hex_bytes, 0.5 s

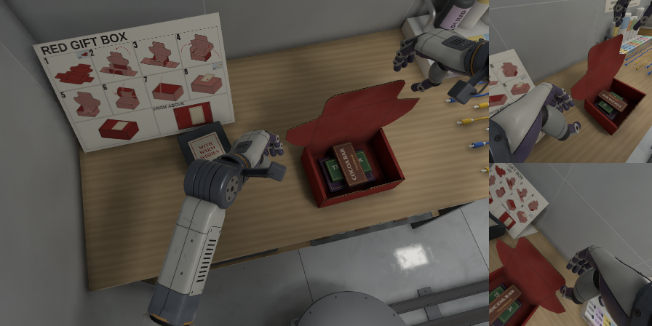R 323 600 425, -9 99 13, -52 -16 84, 36, tips 15 21 124, 21 72 125, 3 73 125, -12 73 122, -27 75 109. L 69 716 287, 50 87 -2, -8 3 -100, 34, tips 15 -23 124, 21 -72 125, 4 -71 126, -13 -72 122, -27 -74 109. Base. Camera 921, 0 93 37, 100 0 0

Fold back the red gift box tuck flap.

B0593E81F6427E7AF0A0C8008008008008008008008008008008008008008008006F36A98419FB9D54BEA60800800800800800800800800800800800800800800800800800800
